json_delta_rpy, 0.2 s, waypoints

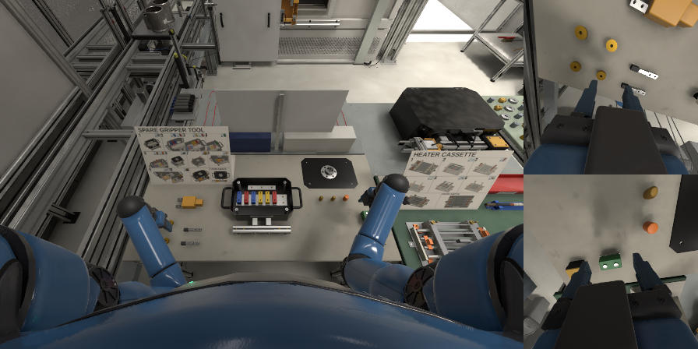R 422 -445 103, 0 0 -100, 100 0 0, 78. L 337 399 112, 0 0 -100, 17 -98 0, 48. Base. Head 0 58. Camera 99 0 906, 53 0 -85, 0 -100 0

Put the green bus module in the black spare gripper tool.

{"right": {"position": {"x": -6.0, "y": -28.2, "z": -16.3}, "rotation": {"roll": -0.4, "pitch": 0.0, "yaw": 0.0}}, "left": {"position": {"x": 0.1, "y": 0.1, "z": -0.1}}, "base": {"forward": 0.0, "left": 0.1, "turn_left": 0.0}, "head": {"pan": 0.1, "tilt": 0.1}}
